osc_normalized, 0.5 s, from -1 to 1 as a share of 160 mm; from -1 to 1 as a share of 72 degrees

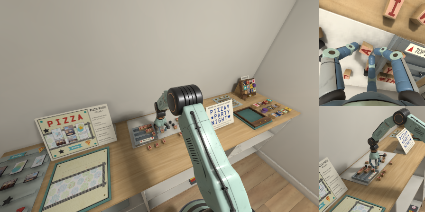R 570 -44 37, 0 0 -100, 21 98 0, 31, tips 0 -43 146, 12 7 146, -11 6 147. Base. Camera 49 177 736, 73 -30 -62, -38 -93 0

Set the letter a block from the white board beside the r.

[0.000, 0.000, -0.013, 0.000, 0.000, 0.000, 0.71, 0.000, 0.053, 0.003, -0.026, -0.013, 0.000, 0.018, -0.008, 0.001, 0.000, 0.000, 0.000]
